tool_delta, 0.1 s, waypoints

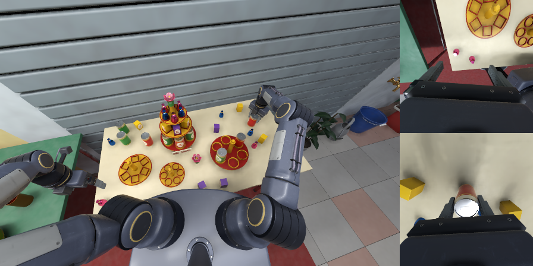R 361 729 607, 0 100 0, 65 0 -76, 53. L -439 573 132, 0 100 0, 100 0 7, 110. Base. Head 0 56. Camera 795, 0 83 56, 100 0 0

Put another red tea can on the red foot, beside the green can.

R500500480500500500495 L500500500500500501500 B500500500 E495499
